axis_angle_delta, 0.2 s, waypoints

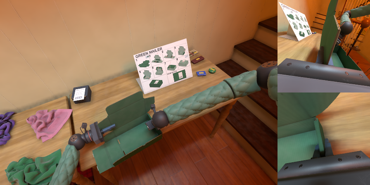R 686 -111 807, 45 4 -89, 9 -100 0, 10. L 725 115 908, 4 -100 1, -100 -4 1, 3. Base. Camera 239 74 1659, 64 -18 -75, -39 -92 -11

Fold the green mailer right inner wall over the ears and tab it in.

right position: 0.3 0.0 -0.6; rotation: 0.24 -0.95 -0.21 3.3; gripper: 0.0
left position: -0.2 -0.1 -0.6; rotation: 0.42 0.15 -0.90 1.2; gripper: 3.3
base: 0.0 0.0 0.0
